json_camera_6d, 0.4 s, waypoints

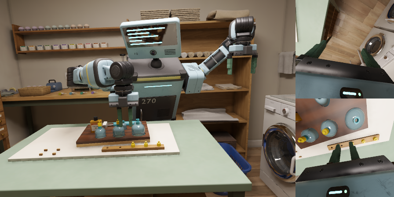R -87 99 758, 5 98 19, 100 -4 -1, 27. L 442 -127 899, 4 98 19, 98 -7 16, 110. Base. Camera 344, -4 -98 -19
{"right": {"position": [-0.087, 0.099, 0.758], "rotation": [0.000, -0.191, 0.982, 0.999, -0.045, -0.009], "gripper": 0.027}, "left": {"position": [0.442, -0.127, 0.899], "rotation": [-0.175, -0.178, 0.968, 0.984, -0.073, 0.164], "gripper": 0.110}, "base": [0.000, 0.000, 0.000]}

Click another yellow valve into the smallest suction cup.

{"right": {"position": [-0.058, 0.149, 0.731], "rotation": [0.001, -0.186, 0.982, 0.999, -0.045, -0.010], "gripper": 0.027}, "left": {"position": [0.442, -0.127, 0.900], "rotation": [-0.175, -0.178, 0.968, 0.984, -0.072, 0.164], "gripper": 0.110}, "base": [0.000, 0.000, 0.000]}
